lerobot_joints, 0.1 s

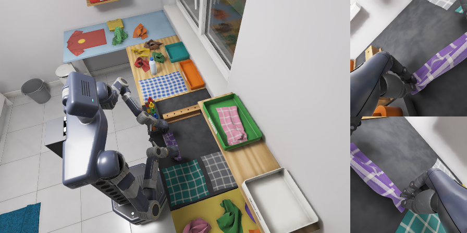R joints 57 33 -119 111 -4 -71 59, 372 -37 83, 2 1 -100, 97 24 2, 0, tips 15 39 126, 25 52 126, 2 51 126, -10 43 56, -22 42 51. L joints 69 56 -133 119 2 -64 77, 363 148 84, 0 0 -100, -100 10 0, 0, tips 14 -39 126, 23 -49 125, 7 -51 126, -10 -42 56, -22 -42 51. Torso joints 660. Base. Camera 293 -591 1338, 12 55 -82, 95 -30 -6
{"right_j1.pos": 57.2, "right_j2.pos": 32.7, "right_j3.pos": -119.3, "right_j4.pos": 111.2, "right_j5.pos": -3.9, "right_j6.pos": -71.3, "right_j7.pos": 58.8, "right_grip.pos": 0, "right_thumb_x.pos": 15.3, "right_thumb_y.pos": 39.2, "right_thumb_z.pos": 125.9, "right_index_x.pos": 25.1, "right_index_y.pos": 52.0, "right_index_z.pos": 126.1, "right_middle_x.pos": 2.3, "right_middle_y.pos": 50.9, "right_middle_z.pos": 126.5, "right_ring_x.pos": -10.0, "right_ring_y.pos": 42.6, "right_ring_z.pos": 55.8, "right_little_x.pos": -21.8, "right_little_y.pos": 41.8, "right_little_z.pos": 50.8, "left_j1.pos": 68.9, "left_j2.pos": 56.2, "left_j3.pos": -132.6, "left_j4.pos": 118.5, "left_j5.pos": 2.0, "left_j6.pos": -63.8, "left_j7.pos": 76.8, "left_grip.pos": 0, "left_thumb_x.pos": 14.1, "left_thumb_y.pos": -38.8, "left_thumb_z.pos": 125.6, "left_index_x.pos": 23.3, "left_index_y.pos": -49.4, "left_index_z.pos": 125.3, "left_middle_x.pos": 7.3, "left_middle_y.pos": -51.3, "left_middle_z.pos": 125.8, "left_ring_x.pos": -10.0, "left_ring_y.pos": -42.3, "left_ring_z.pos": 56.1, "left_little_x.pos": -21.9, "left_little_y.pos": -41.8, "left_little_z.pos": 50.9, "t1.pos": 660.0, "forward.pos": 0.0, "left.pos": 0.0, "turn_left.pos": 0.0}

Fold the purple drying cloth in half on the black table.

{"right_j1.pos": 52.9, "right_j2.pos": 31.5, "right_j3.pos": -111.4, "right_j4.pos": 113.5, "right_j5.pos": -1.0, "right_j6.pos": -77.0, "right_j7.pos": 55.0, "right_grip.pos": 0, "right_thumb_x.pos": 17.7, "right_thumb_y.pos": 64.7, "right_thumb_z.pos": 115.9, "right_index_x.pos": 21.0, "right_index_y.pos": 39.8, "right_index_z.pos": 121.1, "right_middle_x.pos": 5.1, "right_middle_y.pos": 38.0, "right_middle_z.pos": 119.3, "right_ring_x.pos": -10.5, "right_ring_y.pos": 42.1, "right_ring_z.pos": 56.3, "right_little_x.pos": -21.1, "right_little_y.pos": 41.0, "right_little_z.pos": 51.4, "left_j1.pos": 67.3, "left_j2.pos": 59.6, "left_j3.pos": -127.7, "left_j4.pos": 121.3, "left_j5.pos": 8.0, "left_j6.pos": -65.0, "left_j7.pos": 74.2, "left_grip.pos": 0, "left_thumb_x.pos": 16.8, "left_thumb_y.pos": -63.7, "left_thumb_z.pos": 115.7, "left_index_x.pos": 20.4, "left_index_y.pos": -39.2, "left_index_z.pos": 120.7, "left_middle_x.pos": 5.4, "left_middle_y.pos": -40.6, "left_middle_z.pos": 119.9, "left_ring_x.pos": -9.9, "left_ring_y.pos": -42.9, "left_ring_z.pos": 55.5, "left_little_x.pos": -21.5, "left_little_y.pos": -41.6, "left_little_z.pos": 51.4, "t1.pos": 660.2, "forward.pos": 0.0, "left.pos": 0.0, "turn_left.pos": 0.0}
